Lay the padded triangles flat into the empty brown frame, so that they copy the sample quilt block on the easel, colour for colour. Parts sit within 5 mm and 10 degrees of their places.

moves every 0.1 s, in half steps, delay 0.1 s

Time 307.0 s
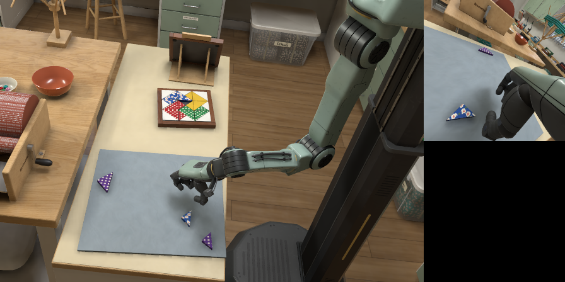C543 R513777475499600501425499566028t522523629i522589631m508552589r486548580e607740503

R501524423498526498500
R499522456498516498500
R500516482498508496500
R500508496
hold
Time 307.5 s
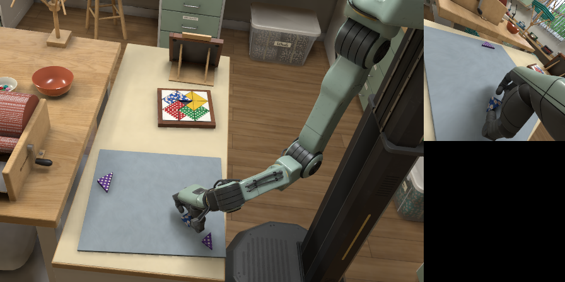C543 R514782460500600500439500579028t522523629i522589631m508552589r486548580e599738495

hold
R496510504
R493520509
R495522509
R498516502
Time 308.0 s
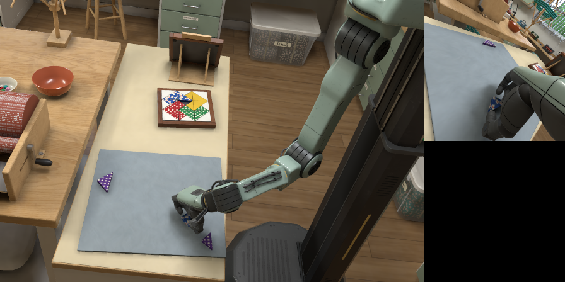C543 R513785461500600500438500579028t522523629i522589631m508552589r486548580e600739496

R500508500
hold
hold
Rt500504500i500496500
Rt500506500i501495500
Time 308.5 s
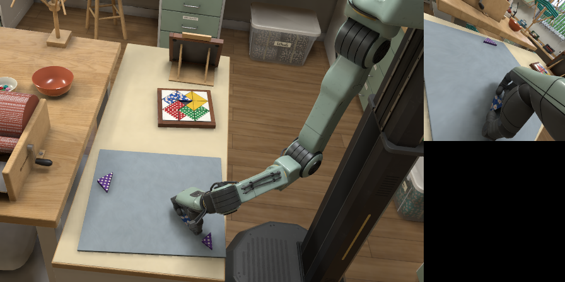C543 R513787461500600500438500579027t522524629i522588631m508552589r486548580e600739496

Ri501495500
Ri501495500
Rt500499499i500498499
R500502500t500501499i500497499m500500497r500500497
Rm500500496
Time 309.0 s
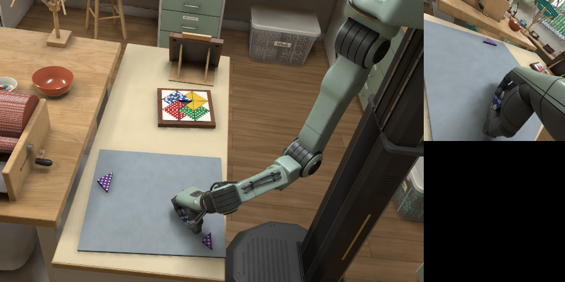C543 R513787461500600500438500579022t522527629i523584630m508552588r486548579e600739496

Rt501503499i501497499r500500496
Rm500500496r500500497
Rm500500496r500500497
Rm500500496r500501497
R500498500
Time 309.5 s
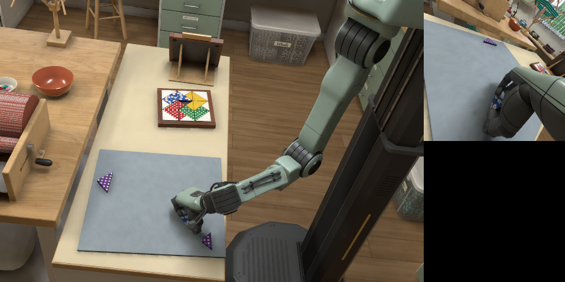C543 R513787461500600500438500579022t523528629i523584631m508553582r486549574e600739496

R500492500
R500478500i500496499r500501498
R500462500
R499458508500498502500
R499462524500492500500
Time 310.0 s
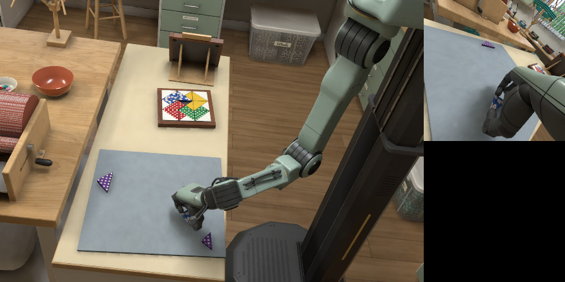C543 R513780462500600500438500578022t523528629i522584631m508552581r486550571e600739496

R500472548500484500500
R497486577500476500500
R497498597500468500500
R498500603500466500500
R500500601502466502500
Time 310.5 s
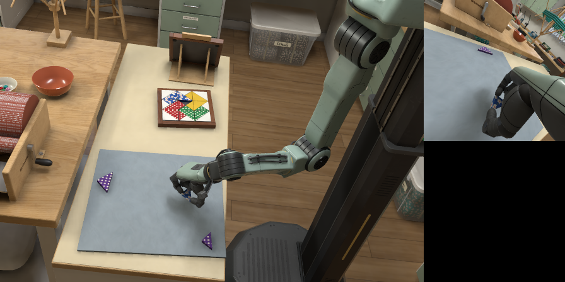C543 R512776483501600499420501561022t523528629i522584631m508552581r486550571e612741507

R499500593502470502500
R498500587500472502500
R498500583500474502500
R499502581502474502500
R499502579502474502500
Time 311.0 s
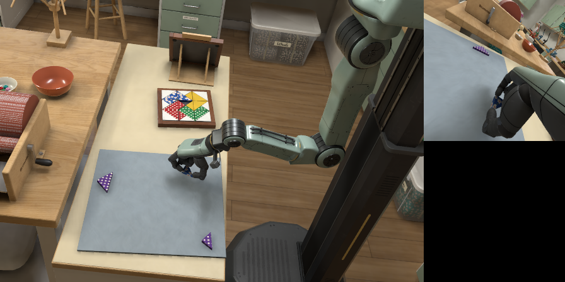C543 R511776507501600499407501536022t523528629i522584631m508552581r486550571e624740510

R497500577500476502500
R499500577500476502500t499502499m500501499
R499500577502474502500
R497500579502474500500
R497500581502474500500
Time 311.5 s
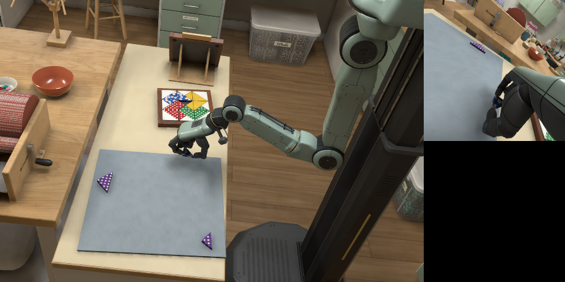C543 R511776529500600499401500512022t523528629i522584631m508553580r486550571e621740507

R498500585502474500500
R496500589502472500500
R497500599502468500500
R498500607502464500500
R497500613500462500500
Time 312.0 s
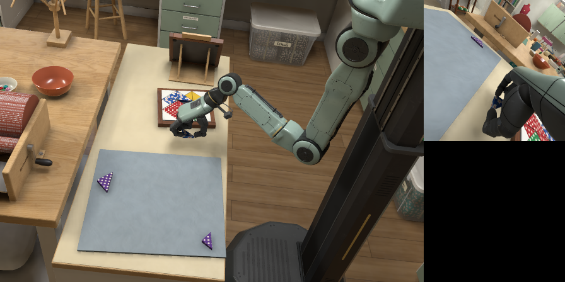C543 R510776555499600500402499482022t523528629i522584631m508553580r486550571e606740516

R495500617500462498500
R496500619502462498500
R497498613502462500500
R498498601502466500500
R499500593502470500500
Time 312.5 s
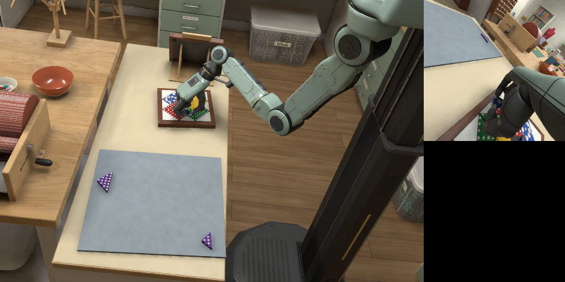C543 R509776587499600500415499448022t523528629i522584631m508553580r486550571e587731542

R498504585502472500500
R497508575502476500500
R498510567502478498500
R500512548502482498500
R499512530502490500500
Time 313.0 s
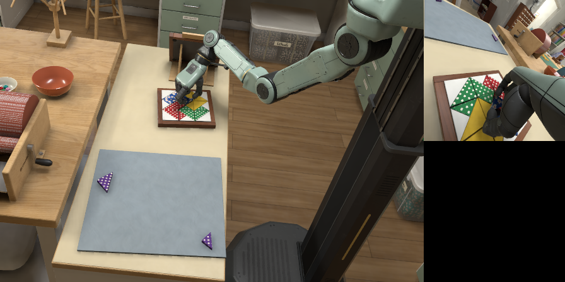C543 R508779606500600500429500430022t523528629i522584631m508553580r486550571e577717562

R500510514
R501506506
R500504500500500500500
hold
hold
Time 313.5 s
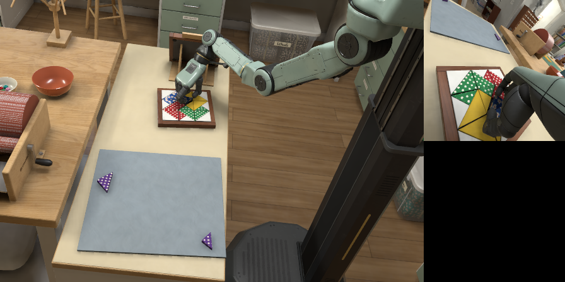C543 R508781608500600500430500428022t523528629i522584631m508553580r486550571e576715564

hold
R502502500500494500500
R504506500500490500500
R502508500
R500510500
R500510500
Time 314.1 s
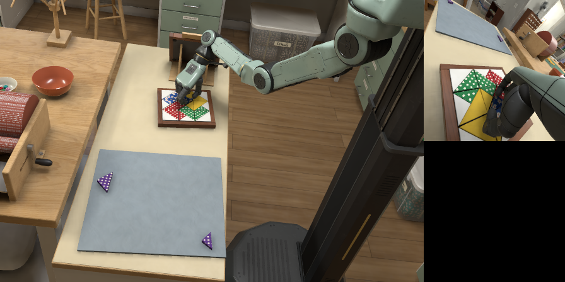C543 R509782608500600500433500425022t523528629i522584631m508553580r486550571e575713565

R502508500
R500506500
R500502500
hold
hold
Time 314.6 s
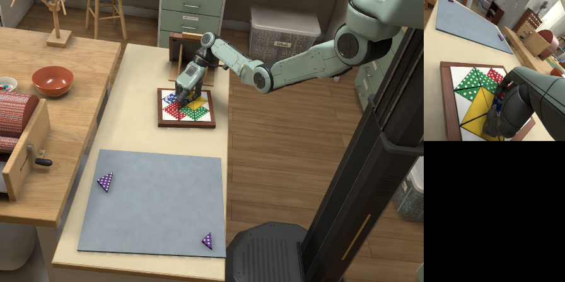C543 R509784608500600500433500425022t523528629i522584631m508553580r486550571e575713566

hold
Rt499501500i500498499
Rt499500500i500499500
Rt500499500i500501500
hold
Rt501498500i500502500
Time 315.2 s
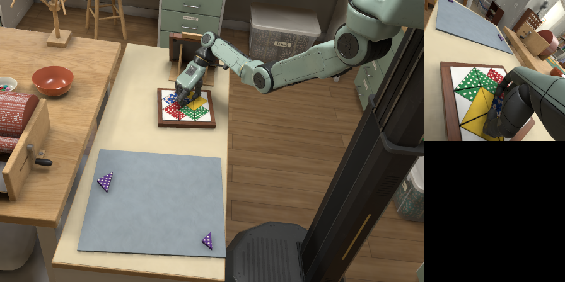C543 R509784608500600500433500425023t522527629i522584631m508553580r486550571e575713566

Rt500496500i500504500m500499504r500499503
Rt500497500m500499506r500499506
Rm500500507r500499506
Rm500500505r500499505
Rm500500504
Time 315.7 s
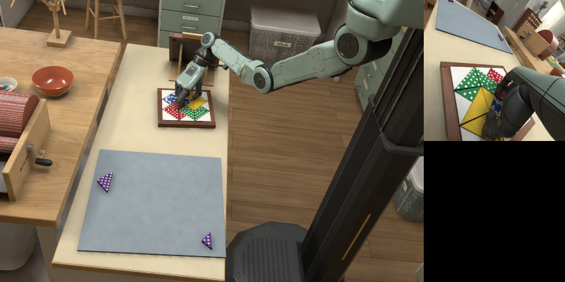C543 R509784608500600500433500425028t522524629i522589631m508553587r486549577e575713566

Rr500500502
hold
hold
R500496500
R500490500
R502482504
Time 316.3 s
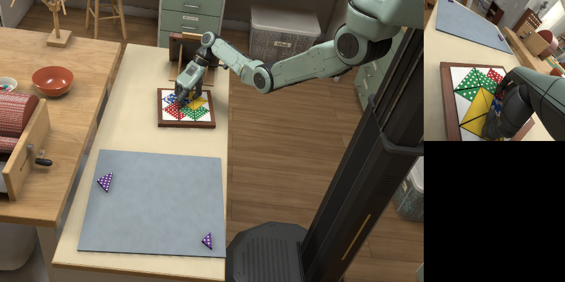C543 R509783608500600500433500425028t523524629i522589631m508552589r486549579e575713565

R507476505
R507482505
R502490504
hold
hold
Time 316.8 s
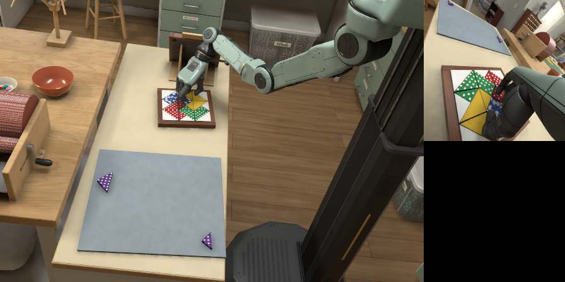C543 R510779610500600500433500425028t523524629i522589631m508552589r486549579e575713566

hold
R500488498
R500474500
R499450506500502500500
R496428515500506500500t499499500i499501500
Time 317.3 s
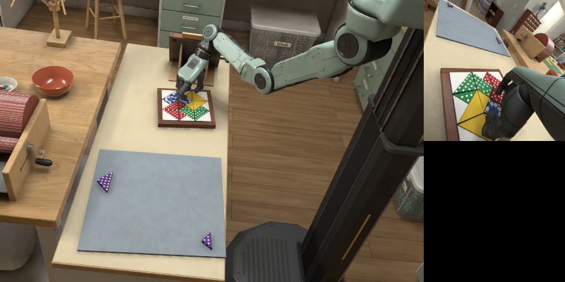C543 R510773610500600500433500426028t523524629i522589631m508552589r486549579e575714566

R487416530500512500500t497496506i498505505
R483416540500516500500t495492512i497508511
R479422549498520500500t498490515i498510515
R478436553498522498500t500491513i499509513
R479460549500520498500t503490508
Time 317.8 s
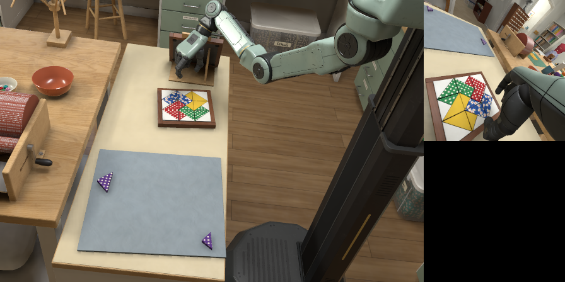C543 R505751621500600500422500438046t519512645i519602647m508552589r486549579e572705574

R483484540500516500500i500506503
R489498523500510502500
R495500513502506502500t500497500
Rt498498500
hold
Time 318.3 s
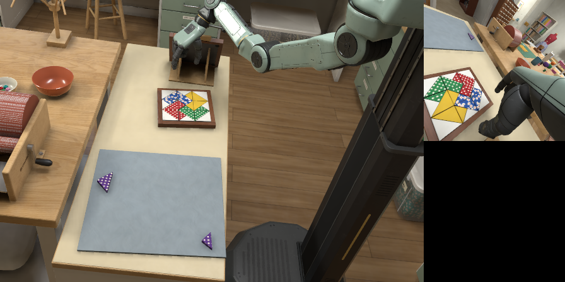C543 R502749628500600500416500445057t521504649i519607650m508552589r486549579e571701577

hold
hold
hold
hold
hold
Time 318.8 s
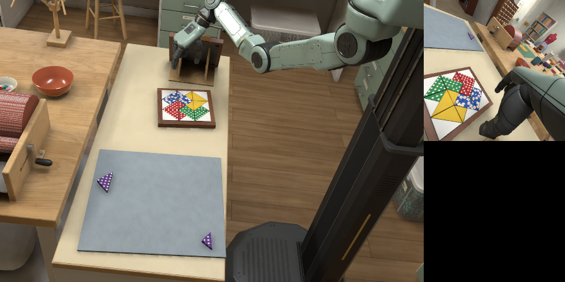C543 R502749628500600500416500445057t519504649i519607650m508552589r486549579e571701577

hold
hold
hold
hold
hold
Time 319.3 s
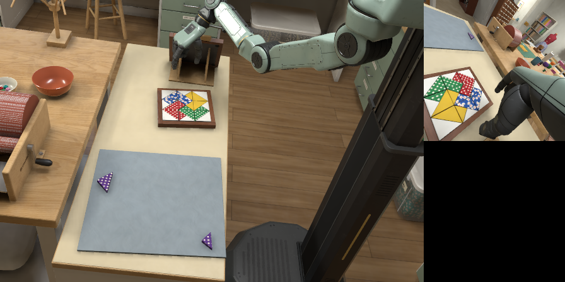C543 R502749628500600500416500445057t519504649i519607650m508552589r486549579e571701577

done
